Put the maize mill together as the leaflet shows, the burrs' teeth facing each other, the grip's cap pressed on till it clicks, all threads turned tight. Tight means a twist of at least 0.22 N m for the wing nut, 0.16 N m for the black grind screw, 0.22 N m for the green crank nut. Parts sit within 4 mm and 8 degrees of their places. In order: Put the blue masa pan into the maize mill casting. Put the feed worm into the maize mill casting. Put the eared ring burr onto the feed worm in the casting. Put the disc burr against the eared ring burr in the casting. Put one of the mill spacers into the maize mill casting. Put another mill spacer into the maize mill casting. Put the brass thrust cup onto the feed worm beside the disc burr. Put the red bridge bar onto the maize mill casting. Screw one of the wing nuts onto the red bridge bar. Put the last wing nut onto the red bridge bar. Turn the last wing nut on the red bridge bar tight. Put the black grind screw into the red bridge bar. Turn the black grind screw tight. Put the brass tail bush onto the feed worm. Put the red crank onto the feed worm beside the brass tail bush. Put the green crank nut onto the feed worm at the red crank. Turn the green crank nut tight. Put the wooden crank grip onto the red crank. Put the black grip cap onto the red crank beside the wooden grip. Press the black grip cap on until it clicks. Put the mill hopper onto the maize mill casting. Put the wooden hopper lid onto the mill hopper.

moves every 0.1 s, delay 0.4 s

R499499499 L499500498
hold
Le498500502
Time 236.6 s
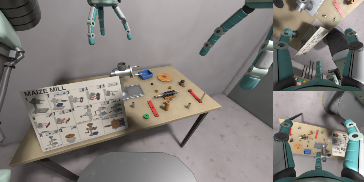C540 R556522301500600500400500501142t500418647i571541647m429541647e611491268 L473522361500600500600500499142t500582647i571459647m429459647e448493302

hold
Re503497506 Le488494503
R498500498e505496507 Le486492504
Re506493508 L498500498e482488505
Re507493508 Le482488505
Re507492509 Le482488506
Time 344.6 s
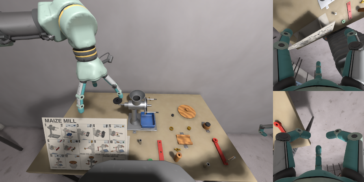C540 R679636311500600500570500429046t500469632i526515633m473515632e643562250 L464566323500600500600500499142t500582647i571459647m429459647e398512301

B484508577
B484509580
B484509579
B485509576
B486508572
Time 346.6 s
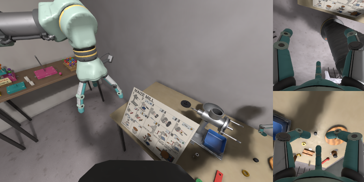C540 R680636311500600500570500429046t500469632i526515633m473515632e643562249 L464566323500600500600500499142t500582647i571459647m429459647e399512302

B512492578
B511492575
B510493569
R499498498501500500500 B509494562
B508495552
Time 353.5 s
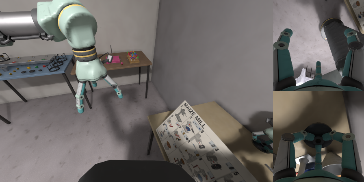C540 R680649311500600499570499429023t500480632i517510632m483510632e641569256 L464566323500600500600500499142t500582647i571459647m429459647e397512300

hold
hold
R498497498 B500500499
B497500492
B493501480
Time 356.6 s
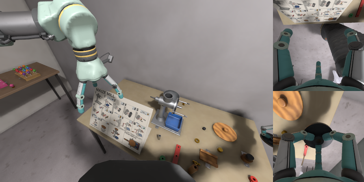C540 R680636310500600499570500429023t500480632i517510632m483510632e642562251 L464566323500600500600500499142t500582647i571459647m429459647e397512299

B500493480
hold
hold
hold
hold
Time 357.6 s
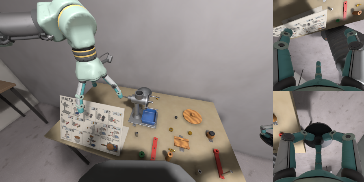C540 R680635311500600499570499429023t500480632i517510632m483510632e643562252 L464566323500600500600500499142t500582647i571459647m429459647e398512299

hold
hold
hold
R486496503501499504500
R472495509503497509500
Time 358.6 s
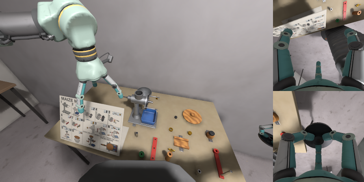C540 R676635312496600500571503429023t500480632i517510632m483510632e643562252 L464566323500600500600500499142t500582647i571459647m429459647e397512300

R436492523509493521500
R435492523509493521500
R435493523509494521500
R435492523510494521500
R435492523510494520500
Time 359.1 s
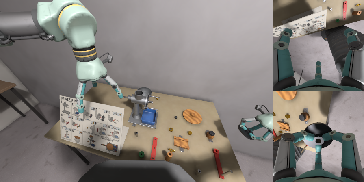C540 R651633322468595508573530438023t500480632i517510632m483510632e643563252 L464566323500600500600500499142t500582647i571459647m429459647e398512300

R435493523511494520500
R435493523511495520500t500511493i481490485m518490486
R436493524511496520500
R435493523512496520500
R436493523512496520500
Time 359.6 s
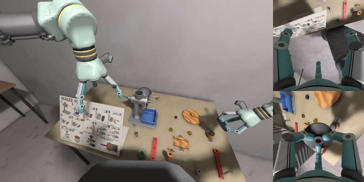C540 R623631333441579516565559451023t500480631i517510632m483510632e641568256 L464566323500600500600500499142t500582647i571459647m429459647e398512300

R435493523512496520500
R435493524512497520500e480531523
R435494524513497519500
R435494523513498519500
R434494523513498519500
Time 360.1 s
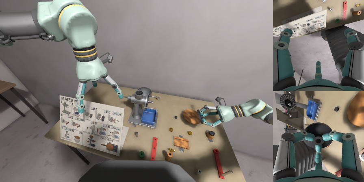C540 R595628343419555522547582467023t500480631i517510632m483510632e637578262 L464566323500600500600500499142t500582647i571459647m429459647e398512299

R434494523513499519500
R434494523513499519500
R434495522511500516500
R435496520508500512500
R443496516505500507500
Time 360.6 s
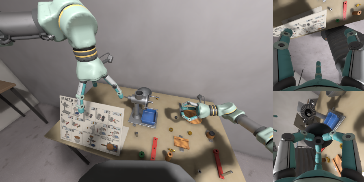C540 R567626354407525526522596485023t500480631i517510632m483510632e628592271 L464566323500600500600500499142t500582647i571459647m429459647e398512299

R455496511
R473497506
R487498502
hold
hold
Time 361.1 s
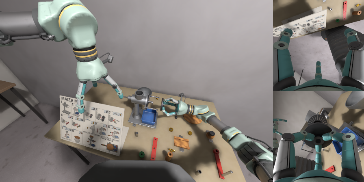C540 R540624364404501526501600499023t500480631i517510632m483510632e611607280 L465566323500600500600500499142t500582647i571459647m429459647e398512299

hold
hold
hold
hold
R501497498
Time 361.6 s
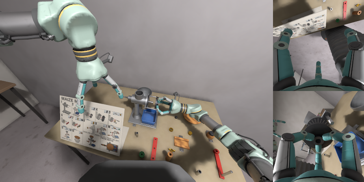C540 R534624366404500526500600500023t500480631i517510632m483510632e607608283 L465566323500600500600500499142t500582647i571459647m429459647e398512299

hold
hold
hold
R499498499
hold
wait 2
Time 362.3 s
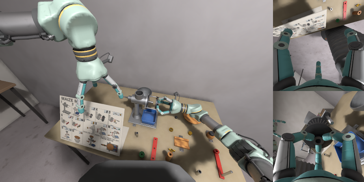C540 R534624366404500526500600500023t500480631i517510632m483510632e608608283 L465566323500600500600500499142t500582647i571459647m429459647e398512299

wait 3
R498498499
R496498499500500499500
R495498499
R495497499
R494497499
R494497500
R493497500
R493498501
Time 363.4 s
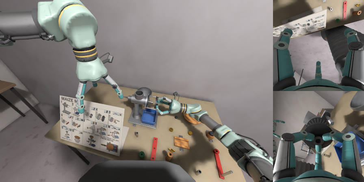C540 R533624366404501526501600500023t500480631i517510632m483510632e607608283 L465566323500600500600500499142t500582647i571459647m429459647e398512299

R493498500
R493498501
R493497500
R494497500
hold
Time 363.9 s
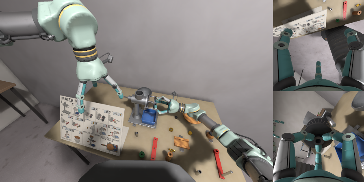C540 R530624366404501526501600500023t500480631i517510632m483510632e606608284 L465566323500600500600500499142t500582647i571459647m429459647e398512299

hold
hold
R491497501
R484497503
R481498504
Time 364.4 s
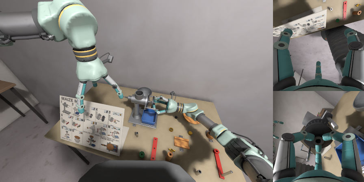C540 R528624367404501526501600500023t500480631i517510632m483510632e605609285 L465566323500600500600500499142t500582647i571459647m429459647e398512299

R484498503
hold
hold
hold
hold
hold
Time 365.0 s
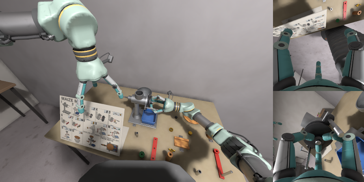C540 R523624369404501526501600500023t500480631i517510632m483510632e602610287 L465566323500600500600500499142t500582647i571459647m429459647e398512299

R498498499t500508496i485492489m515492490
R497498499t500503499i494497497m505497497
Rt500499500i501500500m499500500
R496498499t500498500i502501500m498501500
Rt500496500i503501500m497501500
R498499499t500495500i504502500m496502500
R509499496t500489502i509505501m490505501
R523499492t500488503i511505501m489506501
R541499487t500492501i507504501m493504501
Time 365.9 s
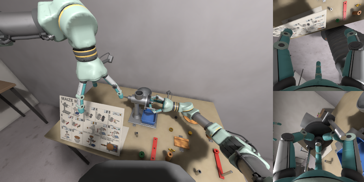C540 R522623369404501527501600500026t500479632i518511632m482511632e601610287 L465566323500600500600500499142t500582647i571459647m429459647e398512299

R551499484t500499499i502501500m498501500e528489484
R550498485t500502499
R541499487m501499500
R524499492
R511499496t500501500
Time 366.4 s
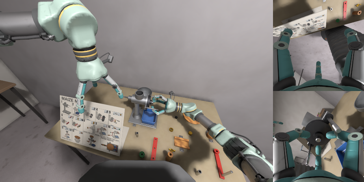C540 R529623367404501526501600500049t500467633i528516632m472516632e605609285 L465566323500600500600500499142t500582647i571459647m429459647e399512299

hold
R499498499
hold
hold
R496486496499500496500t500503500i496498500m504498500
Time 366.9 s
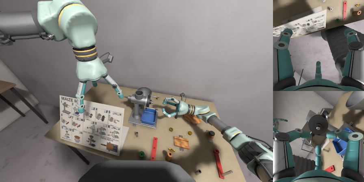C540 R544623363404501527501600500047t500468632i527516632m473515632e613605280 L465565323500600500600500499142t500582647i571459647m429459647e398512300

R491473493497500491500
R485457489496500485500i496498500m504498500
R480450485495500481500t500505500i496498500m504498500
R478450483495500479500t500503499i498498499m502499499
R477454483494500478500t500507497i492495496m508496496
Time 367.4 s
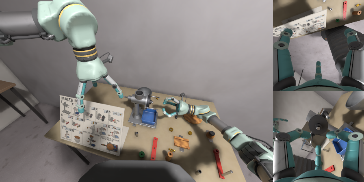C540 R544623363404502526502600500045t500470632i527516632m473515632e614605279 L465566323500600500600500499142t500582647i571459647m429459647e398511299

R477462483494500478500t500500499i499499500m502499500
R476468484493500478500t500503498i494497497m507496497
R476476484493501478500t500499502i502501502m498501502
R476481484493501478500t500501501i497499500m502499500
R476486483494500477500t500499502i503502502m496502502
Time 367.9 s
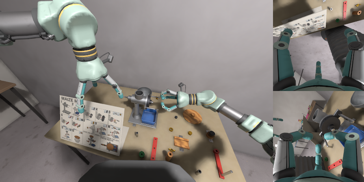C540 R536605358408529525528596493032t500476631i521512631m479512631e625586281 L465565323500600500600500499142t500582647i571459647m429459647e398511300

R477490483494500477500i502501502
R476494484494500477500
R476498484494501478500
R476502484494500478500e464465533
R476506484494500477500
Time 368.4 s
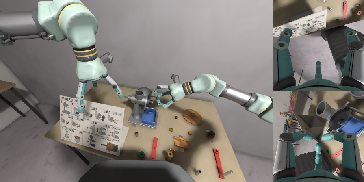C540 R527596351422559521557581484027t500477632i518511631m482510631e624565290 L465566323500600500600500499142t500582647i571459647m429459647e398511299

R476513484494500477500
R476521484494500477500
R476533484494500478500
R477542484494500478500
R479552485495500480500
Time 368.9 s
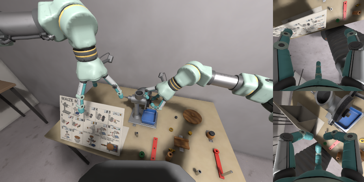C540 R517597344445582515579557478031t500476632i520512633m480512632e612550303 L465566323500600500600500499142t500582647i571459647m429459647e398512299

R481558486495500482500
R484562489496500485500
R487564490497500487500
R489564491498500489500
R490562491498500490500
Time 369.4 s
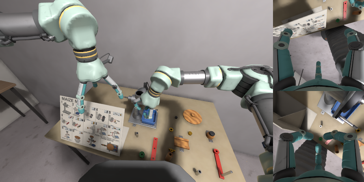C540 R509612338475597507593526475031t500476632i520512633m479512632e591545316 L465566323500600500600500499142t500582647i571459647m429459647e399512300

R491553492498500492500
R493540494498500494500
R496523496499500496500
R499510498
hold
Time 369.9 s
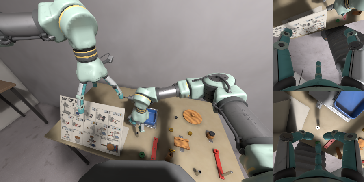C540 R503640334494600502596506474031t500476632i520512633m479512632e572558322 L465566323500600500600500499142t500582647i571459647m429459647e399512299

hold
hold
hold
hold
hold
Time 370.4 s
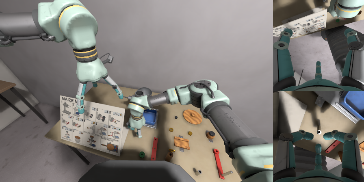C540 R501651333500600500596499474031t500476632i520512633m479512632e565564322 L465566323500600500600500499142t500582647i571459647m429459647e399512299

R502499499
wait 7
R501510499
R501521499501500500500
R501530498
R500530499
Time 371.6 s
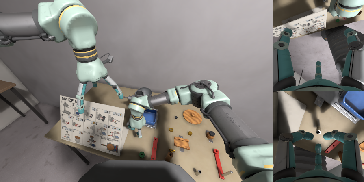C540 R502651333500600500596500474031t500476632i520512633m479512632e566564322 L465566323500600500600500499142t500582647i571459647m429459647e399512299

R501525499
R501518499
R501510499
hold
hold
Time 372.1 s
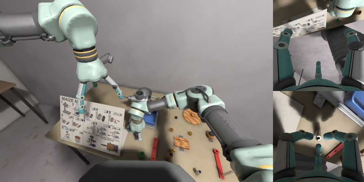C540 R502661333500600500596500474031t500476632i520512633m479512632e564570321 L465566323500600500600500499142t500582647i571459647m429459647e399512299

hold
Rt500505501i496498500m503498501
Rt500506500i495497500m504498501
hold
Rt500504500i495497500m505497500
Rt500503500i495497500m505497500
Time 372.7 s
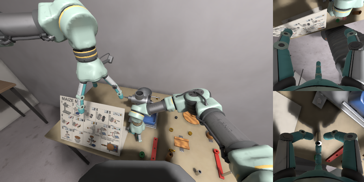C540 R502665333500600500596500474031t500477632i520512633m479512632e563574321 L465566323500600500600500499142t500582647i571459647m429459647e399512299

Rt500503500i495497500m505497500
Rt500504500i495497500m505497500
Rt500504500i499500500m501500500
Rt500501499i497498498m503498498
Rt500503496i492496494m507496494
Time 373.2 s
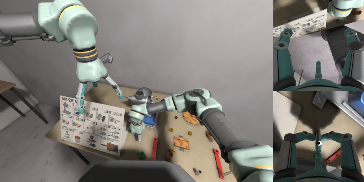C540 R502665333500600500596500474016t500484633i513507633m486508633e563574321 L465566323500600500600500499142t500582647i571459647m429459647e399512299

Rt500506494i488493490m512493490
Rt500508494i488493490
Ri489494491
Rt500507496i489494492m511494493
hold
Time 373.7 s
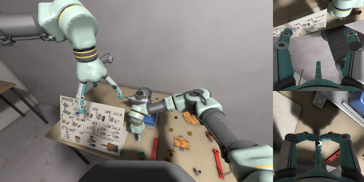C540 R502665333500600500596500474011t500486632i511506633m488507632e564574321 L465566323500600500600500499142t500582647i571459647m429459647e399512299

hold
R501484499
R501469499500501501500
R504449501501501503500
R508439503501500505500
R511432506502500507500
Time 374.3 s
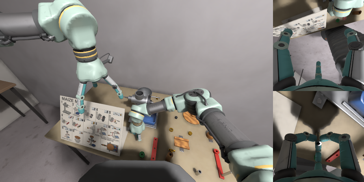C540 R502665333500600500596500474010t500486632i511506632m488506632e564574321 L465566323500600500600500499142t500582647i571459647m429459647e399512299

R514430507502500509500
R515430508503500510500
R516430509503500511500
R518431510503500513500
R521433512504500515500
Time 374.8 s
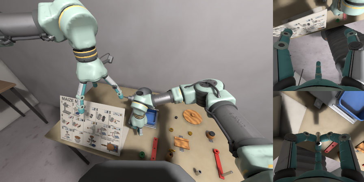C540 R504646334496600502596505473010t500486632i511506632m488506632e571561322 L465566323500600500600500499142t500582647i571459647m429459647e399512299

R525438515505500518500
R529444517506500521500
R531454519506499522500
R532465520506500523500
R532477520506500523500
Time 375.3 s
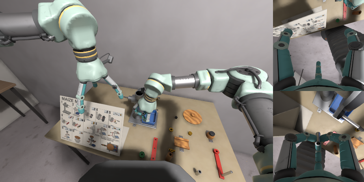C540 R510616339478597507594523474010t500486632i511506632m488506632e589546316 L465566323500600500600500499142t500582647i571459647m429459647e399512299

R532486521506500524500
R532494521507500524500
R531498521507500524500
R531501520507500524500
R531503521507500524500
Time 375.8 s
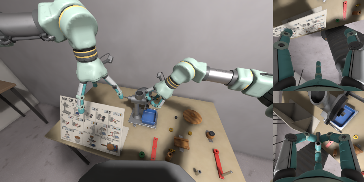C540 R521598347449585514582553477010t500486632i511506632m488506632e612549303 L465566323500600500600500499142t500582647i571459647m429459647e398512300

R531506521507500523500
R531509521507500523500i489493492m512495492
R530514521507500523500
R530521521507500524500
R529532520507500524500
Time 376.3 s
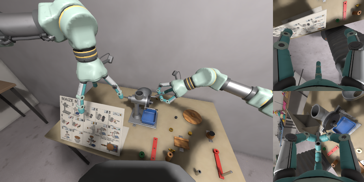C540 R534596357423560521558580484010t500486632i511506632m488506632e624564290 L465566323500600500600500499142t500582647i571459647m429459647e398512300

R528541520507500523500
R524547518506500521500
R520549517506500518500
R510544514505501514500
R494531513504501510500
